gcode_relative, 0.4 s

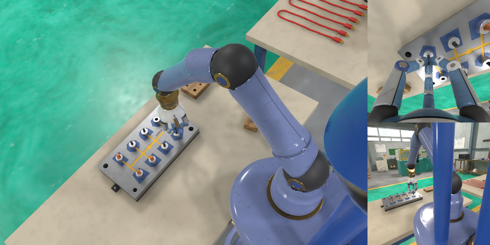R 512 22 936, 0 0 -100, 86 51 0, 2, tips 0 -10 146, 8 4 146, -7 4 147. Base. Camera -5 428 1965, 41 -36 -84, -76 -64 -10

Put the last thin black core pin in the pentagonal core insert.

G91 G1 X-0.1 Y-0.5 Z-12.9 A0.0 B0.0 C0.0 S0.0
